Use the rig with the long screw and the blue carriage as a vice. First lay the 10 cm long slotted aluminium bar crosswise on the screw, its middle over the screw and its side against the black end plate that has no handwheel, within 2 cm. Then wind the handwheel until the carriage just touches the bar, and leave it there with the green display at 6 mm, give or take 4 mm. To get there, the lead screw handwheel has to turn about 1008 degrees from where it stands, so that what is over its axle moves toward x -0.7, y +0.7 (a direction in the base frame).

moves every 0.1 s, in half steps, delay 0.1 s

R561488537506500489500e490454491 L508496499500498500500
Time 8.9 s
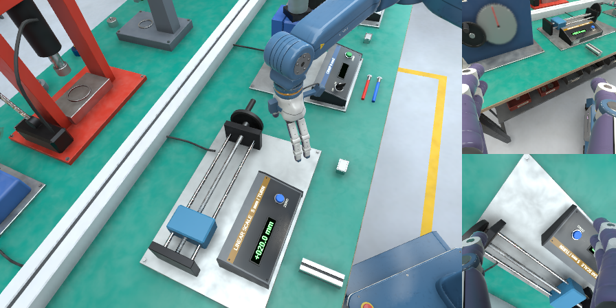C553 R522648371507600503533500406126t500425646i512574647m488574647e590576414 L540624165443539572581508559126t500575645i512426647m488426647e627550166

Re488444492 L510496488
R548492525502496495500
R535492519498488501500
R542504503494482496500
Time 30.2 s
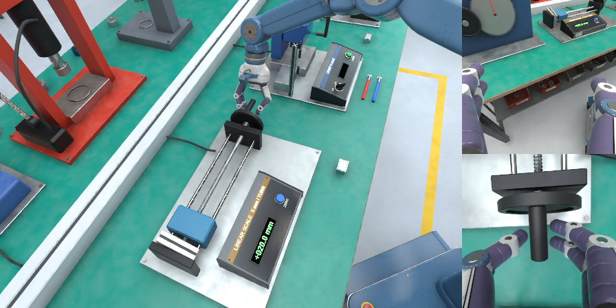C553 R500671417488593466410504543020t500481645i512518647m488518647e574579404 L540637164442540571580508560126t500575645i512426647m488426647e627564165

Rt500511496i500491497m500491497
Rt500503499i500497499m500497499
Rt500510497i500491498m500492498
Rt500498502i500501501m500502501
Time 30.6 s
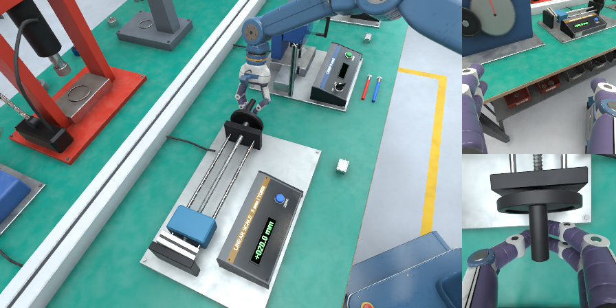C553 R500671417487593466410504543007t500488643i512512645m488512645e575579404 L540637164442540571580508560126t500575645i512426647m488426647e627564165

Rt500503500i500497500m500497500
Rt500495503i500504502m500504502
Ri500503501
R516484498m500503501
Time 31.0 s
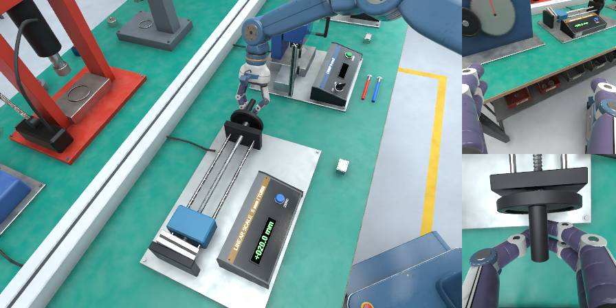C553 R500671417487593466410504543010t500486645i512512646m488513646e575579404 L540637164442540571580508560126t500575645i512426647m488426647e627564165

R518460497499500498500
R524438495498500494500
R531444492496500491500
R541466489496500489500
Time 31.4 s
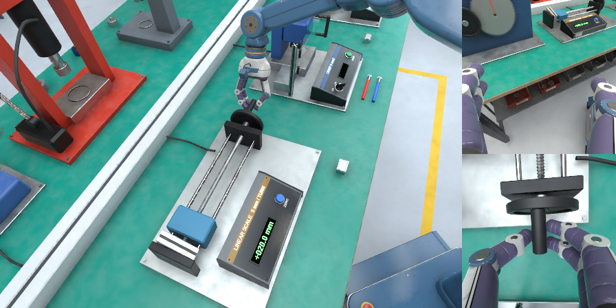C553 R501663416491593464410508543015t500484646i512516647m488516647e579578407 L540637164442540571580508560126t500575645i512426647m488426647e627564165

R549488483495500487500t500501499
R554504479494500485500m500497499
R555514481492500486500
R551520483493500488500m500497499
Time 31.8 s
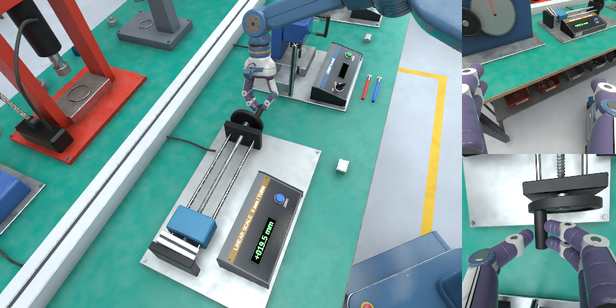C553 R508665413500592460411518542013t500485645i512514647m488516647e581579408 L540637164442540571580508560126t500575645i512426647m488426647e627564165

R541528489497502493500m500496499
R528530494499502496500
R509528501500502500500m500496499
R492526507503500503500
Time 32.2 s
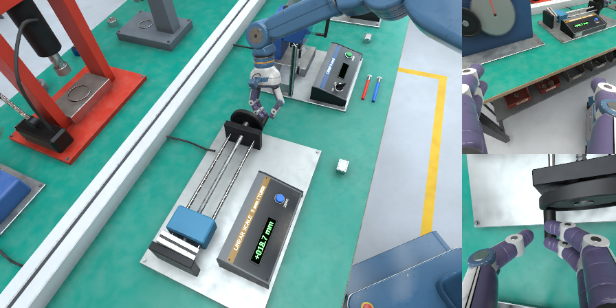C553 R511673412503591458412523542011t500485645i512514647m488511646e576580405 L541637164442540571580508560126t500575645i512426647m488426647e627564165

R481526512505500507500
R478528510506500510500m500502500
R482532509508500514500m500503501
R485532510508502516500m500504501
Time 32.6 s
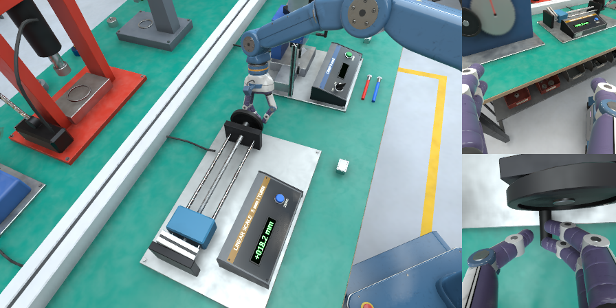C553 R504681414498592462411515542010t500485645i512514647m488510645e567586398 L540637164442540571580508560126t500575645i512426647m488426647e627564165

R485532512509502518500m500505502
R483530513509502518500m500507503
R478532515509502518500m500513506
R471534520508502516500i500508504m500521509
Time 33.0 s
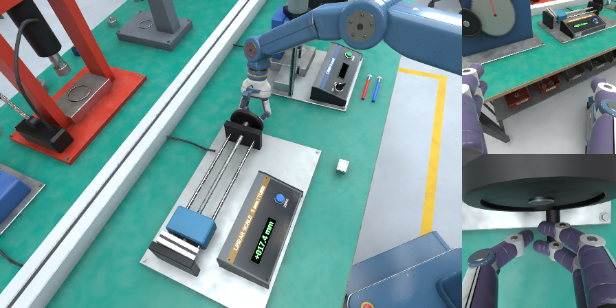C553 R499684417484593468410499543000t500485645i512504642m488496638e565589396 L542637162442539572580508560126t500575645i512426647m488426647e627564165

R466530524506502515500i500513506m500526511
R466524524505502513500t500501500i500520508m500537515
R465512526504502509500i500526510m500543518
R464496529503502507500i500532512m500548519
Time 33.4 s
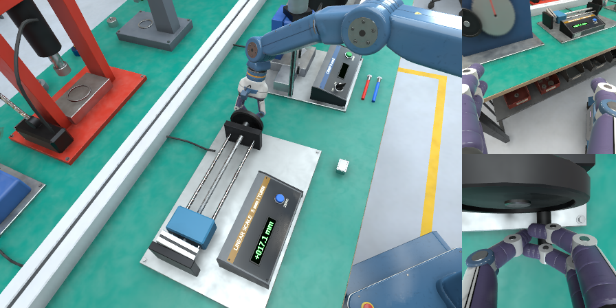C553 R494683419474593472410488542000t500482646i512496638m488486633e564591395 L543637162442539572580509560126t500575645i512426647m488426647e627564166

R463484527504502505500i500536512m500553519
R467474521503502503500i500537511m500557517 L481502512
R475468514503502501500i500540511m500562516
R496466501499500496500i500506501m500522502 L489502504499500498500
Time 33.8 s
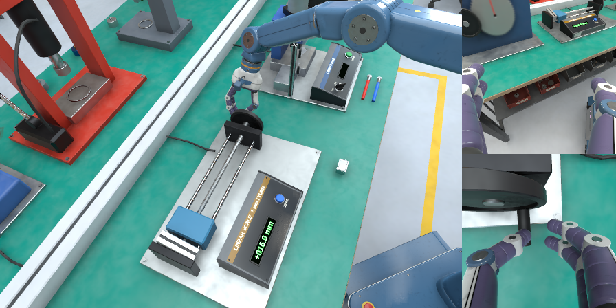C553 R488677423471592474411484543026t500483646i512525650m488528651e564590394 L542637164442540571580508560126t500575645i512426647m488426647e625565166

R529458491496500495500i500487497m500484497
R561450485495502493500i500481496m500472496
R576448482494502489500m500478496
R569452480492500486500m500488497
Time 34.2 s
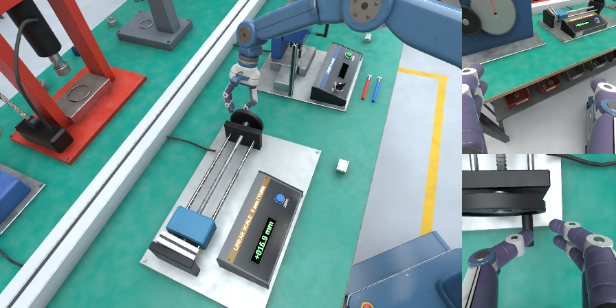C553 R491671420476593472410490543018t500485645i512518648m488522649e569582400 L540637163443540572580508560126t500575645i512426647m488426647e627564165

R549462481494500485500
R533470485495500487500
R529476491496500491500
R528480496
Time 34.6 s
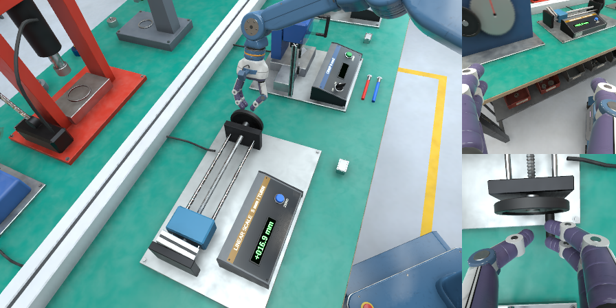C553 R498666417485593467410500543013t500485645i512515647m488515647e579578407 L540638164443540572580508560126t500575645i512426647m488426647e627564165

hold
R519490499
R515494499t500494500i500505500m500506500
R508506499504500505500t500488500i500511500m500512500
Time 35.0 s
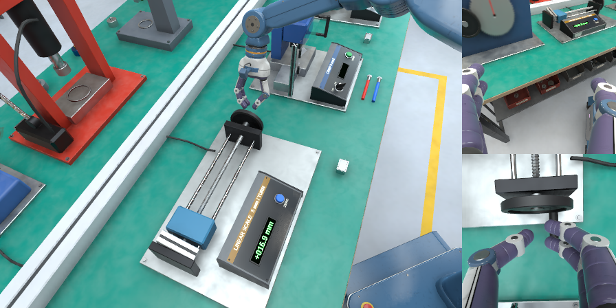C553 R499666418486593467410501543014t500484645i512515647m488515647e578578406 L540637164443540571580508560126t500575645i512426647m488426647e627564165

R505518502506500510500m500511500
R504528505508502514500
R502532506506502517500
R502534506506502515500
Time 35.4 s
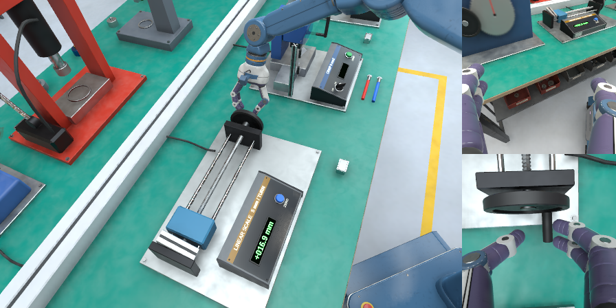C553 R496673419477593471410491543035t500473645i512525647m488526647e578580406 L540637164443540571580508560126t500575645i512426647m488426647e627564165

R501536504507502512500
R501536502505500509500
R501536504504500505500
R503534503
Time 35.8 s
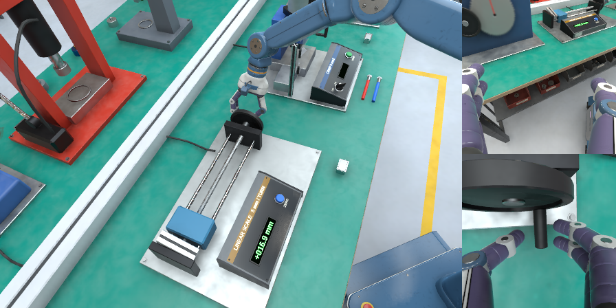C553 R494682420472592474411485543036t500473645i512526647m488526647e574582404 L540637164443540571580508560126t500575645i512426647m488426647e627564165

R504530500501502502500
R506514498
hold
hold
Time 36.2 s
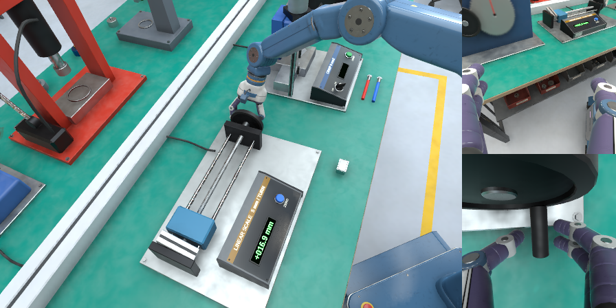C553 R493688420471592474411484543036t500473645i512526647m488526647e567587398 L540637164443540571580508560126t500575645i512426647m488426647e627564166

hold
R508498503t500506500i500493500m500494500
R505506502t500504500i500498500m500497500
R506504500t500507498i500494498m500494498
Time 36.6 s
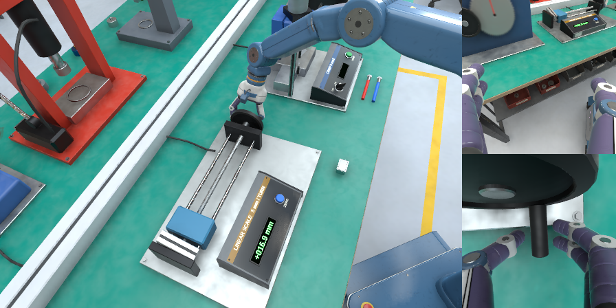C553 R492690421471592474411484543029t500477645i512522647m488523647e566589397 L540637164443540571580508560126t500575645i512426647m488426647e627564165

Rt500504500i500495500m500495500
Rt500504501i500495500
Rm500497501 L508496499
Rt500504500i500496500m500495500
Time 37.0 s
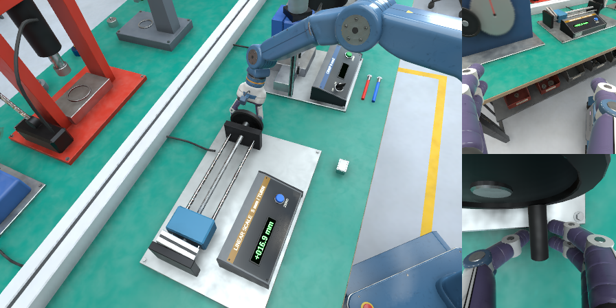C553 R492690421471592474411484543020t500481646i512517647m488518647e566590397 L540637164443540571580508560126t500575645i512426647m488426647e627564165

Rt500507497i500494498m500495498
Rt500516494i500487496m500488496
R508490499t500520491i500484494m500484494
R506482500501500502500t500495502i500503501m500503501
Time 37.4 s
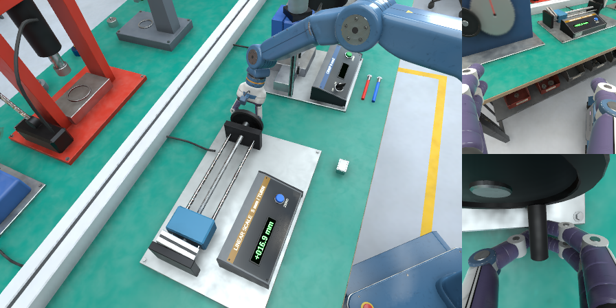C553 R492690421471592474411484543000t500495640i512506643m488508643e566590397 L540637164443540571580508560126t500575645i512426647m488426647e627564165

R505474502t500489505i500508503m500506503
R501474504503500503500
R500478504504500505500m500503502
R496476506
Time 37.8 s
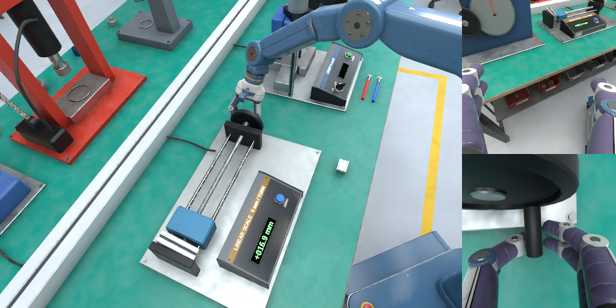C553 R490687422469592475411481542012t500484646i512514646m488513646e567588398 L540637164443540571580508560126t500575645i512426647m488426647e627564165

R496468506503500503500
R497462503
R500458504501502502500t500501500
R501456504
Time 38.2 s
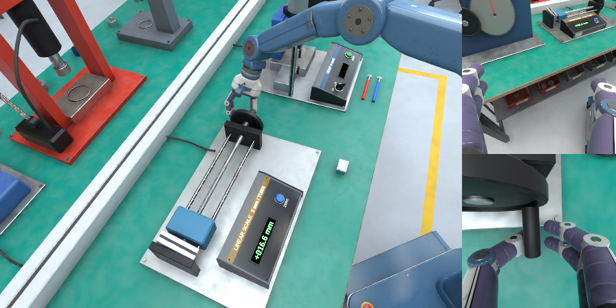C553 R487681423467591476412479542013t500484646i512514646m488514647e567586398 L540637164443540571580508560126t500575645i512426647m488426647e627564165

R505458502499500498500t500502500
R511460500499500496500
R516464496498502494500t500504499
R521468494497502493500
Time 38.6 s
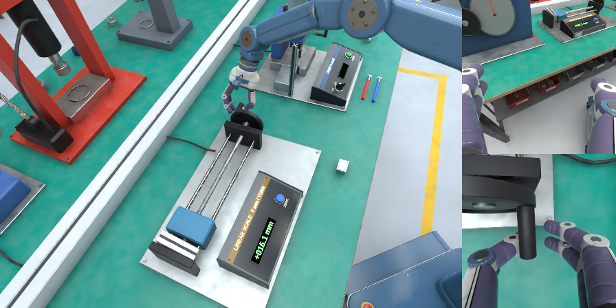C553 R487675423469592475411482542016t500481647i512514646m488514647e568584399 L540637164443540572580508560126t500575645i512426647m488426647e627564166

R527472492497500493500t500506498
R534474487496500491500
R543470484495502487500t500506497
R551464483494502485500t500505498
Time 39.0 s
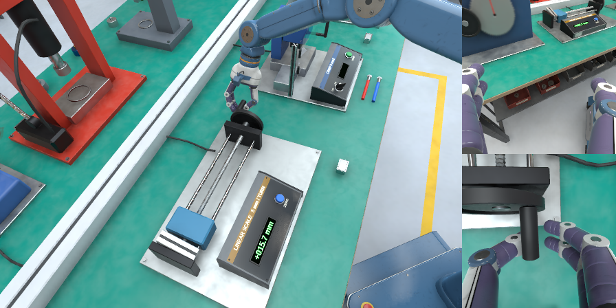C553 R491672421475593472410489543011t500486645i512514646m488514647e572580402 L540637164443540572580508560126t500575645i512426647m488426647e627564165

R555458481494500485500t500501500
R550462485494500485500t500498501
R541468489493500488500t500497501i500497500
R529476491
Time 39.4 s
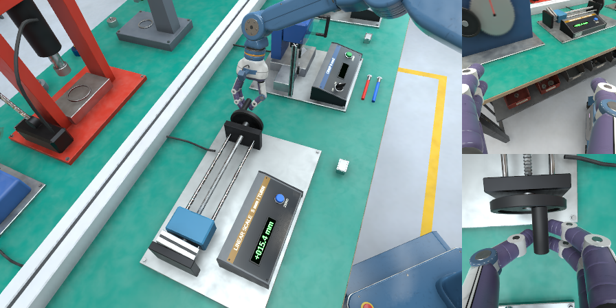C553 R498666418484593468410500543012t500486645i512517647m488514647e578578406 L540637164443540572580508560126t500575645i512426647m488426647e627564165

R521484494t500498500i500496499
hold
Ri500495498
Rt500501500
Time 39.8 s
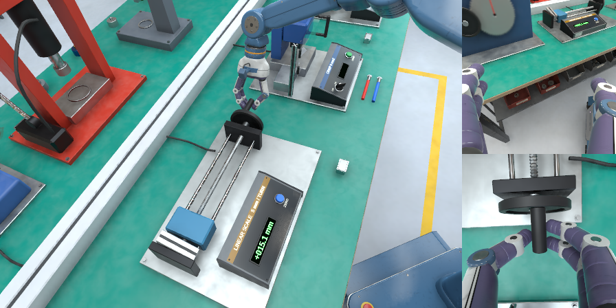C553 R499665418485593467410501543014t500483646i512515647m488514647e578578406 L540637164443540571580508560126t500575645i512426647m488426647e627564165

hold
R518488497
Rt500502500
R520488497i500496499
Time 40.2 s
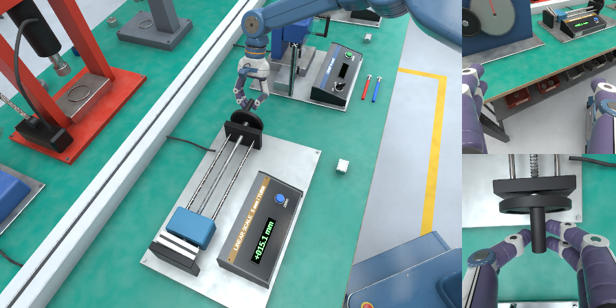C553 R499665418485593467410501543014t500484646i512515647m488514647e579578407 L540637164443540571580508560126t500575645i512426647m488426647e627564165

Ri500495498
Rt500502499
hold
Rt500503499
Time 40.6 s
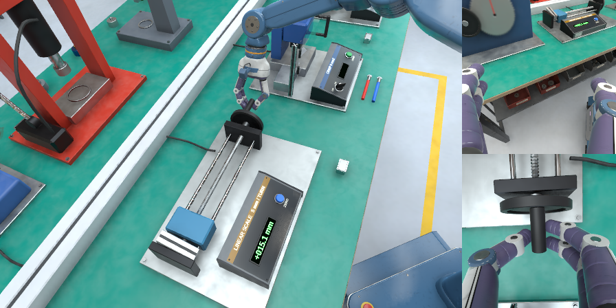C553 R499665418485593467410501543013t500484646i512515647m488514647e579578407 L540637164443540571580508560126t500575645i512426647m488426647e627564165

R524480495498500494500
R531472490496500491500i500495498
R539470485495500487500
R547476484494500485500
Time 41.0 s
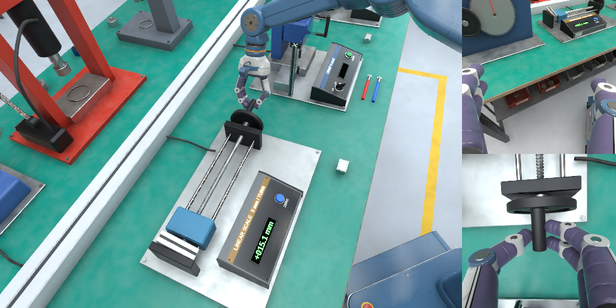C553 R501663416491593465410508543013t500484646i512513646m488516648e579578407 L540637164443540571580508560126t500575645i512426647m488426647e627564166

R553490482492502486500t500503499m500498499
R553504482492502486500t500500499i500501501m500497499
R551514483495500487500t500499500i500503501m500497498
R547520484496500489500i500504501
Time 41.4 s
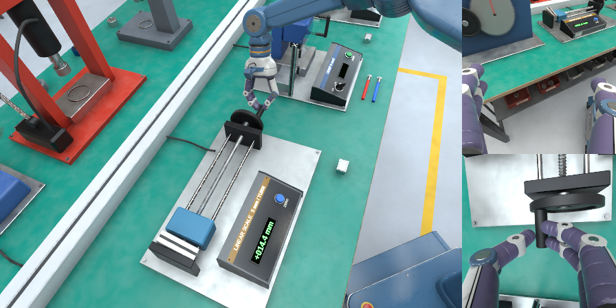C553 R509665413501592460411519542010t500486645i512511646m488515647e581579408 L540637164443540571580508560126t500575645i512426647m488426647e627564165

R538526488m500497499
R526528494
R511524502
R497524508501500504500
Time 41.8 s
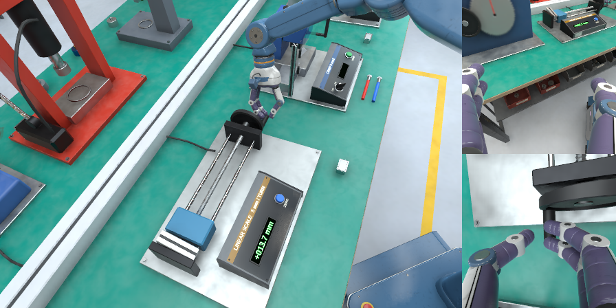C553 R511673412503591459412522542010t500486645i512514646m488512646e577580406 L540637164443540571580508560126t500575645i512426647m488426647e627564165

R486524508505500509500t500499500
R482524509507500512500
R483524513508502516500m500502501
R485526512509502518500m500503501
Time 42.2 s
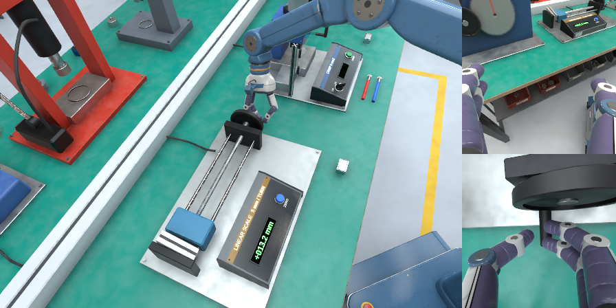C553 R505680414496593462410514542011t500485645i512514646m488511645e570583400 L540637164443540571580508560126t500575645i512426647m488426647e627564165

R487528511510502520500m500504501
R487528511510502520500m500505502
R483522513509502518500m500508503
R482526515508500516500i500504502m500514506
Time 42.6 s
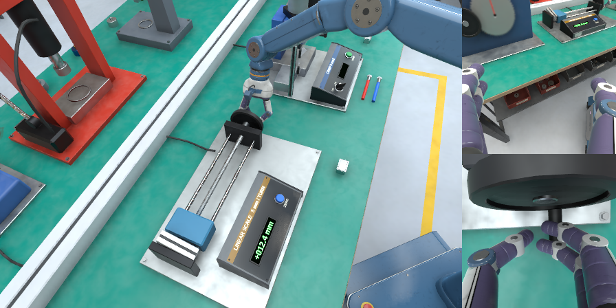C553 R500684416482593469410497543003t500485645i512508643m488501640e569585400 L542637163442539572580508560126t500575645i512426647m488426647e627564165

R479526519508500514500i500507504m500520509
R477526519506502511500i500512506m500526511
R476526522505502509500i500517508m500532513
R476524522503502507500t500501500i500523510m500539515
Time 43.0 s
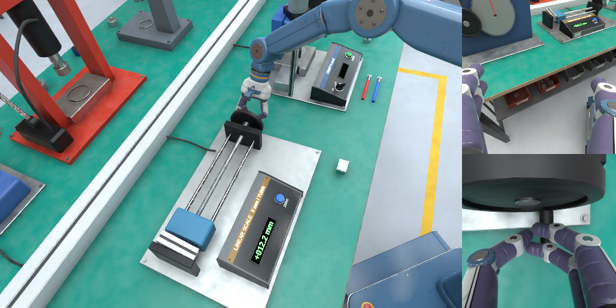C553 R496684418472592474411485542000t500483646i512498639m488490634e569586399 L543637162442539572580509560126t500575645i512426647m488426647e627564166

R473520523504502505500i500528511m500544516
R469516527504502505500i500531511m500549517
R468512527503502503500i500535512m500555517
R463504527503502501500i500538511m500559516
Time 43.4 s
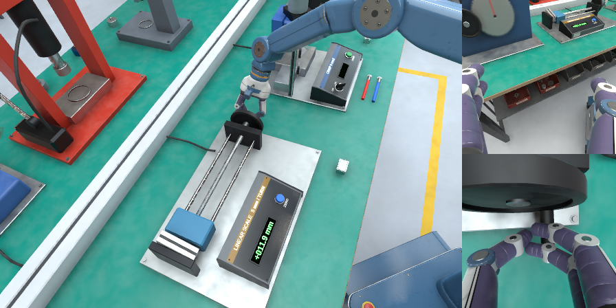C553 R495682419467591475412480542000t500483646i512499641m488491635e568586398 L544636162442539571580509560126t500575645i512426647m488426647e625565166

R461498526i500540511m500564514
R455494523500502500500i500542509m500565511
R462498508i500514502m500531504
R473480497499498496500i500486496m500480497
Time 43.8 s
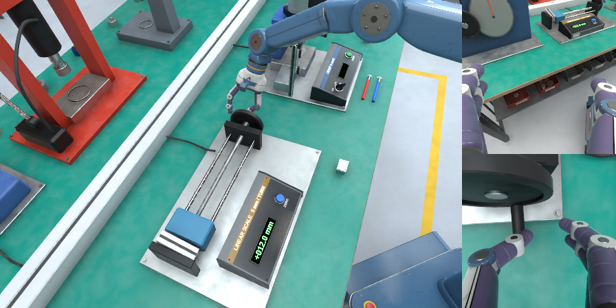C553 R489679424466591476412479543042t500485645i512537652m488550650e564588394 L542636166443541571580508560126t500575645i512426647m488426647e620569168

R495466493498498494500i500478496m500466497
R516462498498500494500i500483496m500472496
R543462507495502498500i500491498m500485497
R559460510493502498500 L545464522
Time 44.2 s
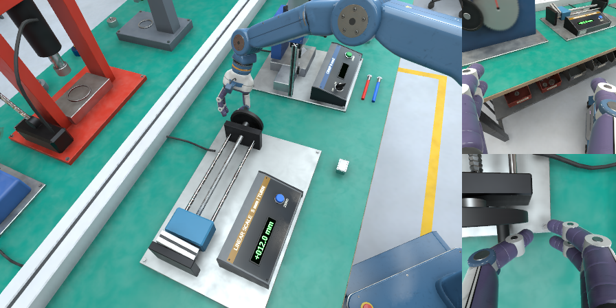C553 R485675421472593475411484542015t500485645i512516647m488517647e568583399 L537639162443540572580507560126t500575645i512426647m488426647e626564166

R552468497493500494500i500498499 L528480513
R538476481496500489500
R532474473496500484500
R538466475495500482500
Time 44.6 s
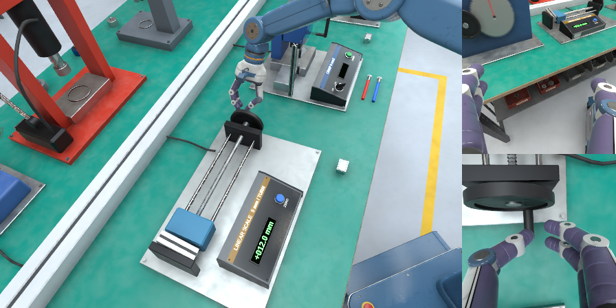C553 R494670420477593471410491543012t500485645i512514646m488514647e574579403 L540637164443540571580508560126t500575645i512426647m488426647e626564166

R546462485494500485500 L507496502
R549462494494500489500
R540470498
L508498499
